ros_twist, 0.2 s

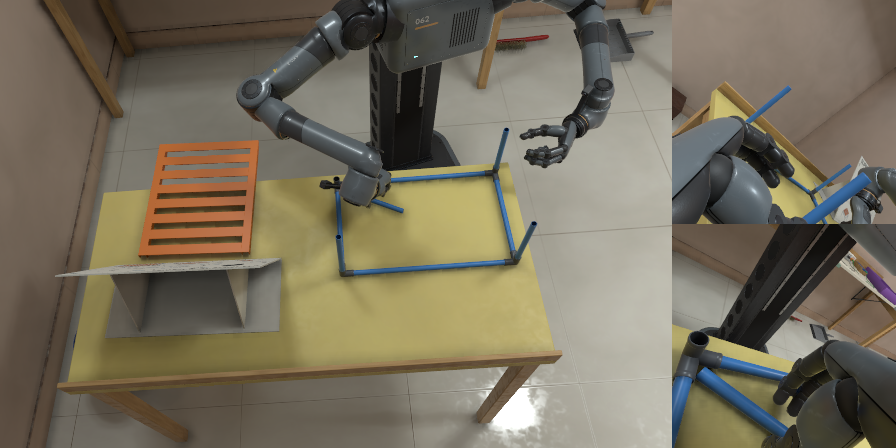R 373 -283 807, 1 2 -100, -73 68 1, 29, tips 17 24 124, 26 70 124, 6 69 124, -13 40 67. L 421 116 903, -24 -97 1, -97 24 -1, 39, tips 17 -19 123, 26 -75 125, 6 -75 125, -13 -40 66. Base. Camera 1136 -540 2051, -50 10 -86, 30 95 -6

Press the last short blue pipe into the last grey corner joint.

right_twist: {linear: {x: 0.000, y: -0.001, z: -0.047}, angular: {x: 0.00, y: 0.00, z: 0.00}}
right_gripper: {position: 0.029}
right_thumb: {thumb_x: 0.000, thumb_y: 0.000, thumb_z: 0.000}
right_index: {index_x: 0.000, index_y: 0.000, index_z: 0.000}
right_middle: {middle_x: 0.000, middle_y: 0.000, middle_z: 0.000}
right_ring: {ring_x: 0.000, ring_y: 0.000, ring_z: 0.000}
left_twist: {linear: {x: 0.000, y: 0.000, z: 0.000}, angular: {x: 0.00, y: 0.00, z: 0.00}}
left_gripper: {position: 0.040}
left_thumb: {thumb_x: 0.000, thumb_y: 0.000, thumb_z: 0.000}
left_index: {index_x: 0.000, index_y: 0.000, index_z: 0.000}
left_middle: {middle_x: 0.000, middle_y: 0.000, middle_z: 0.000}
left_ring: {ring_x: 0.000, ring_y: 0.000, ring_z: 0.000}
cmd_vel: {linear: {x: 0.000, y: 0.000}, angular: {z: 0.00}}
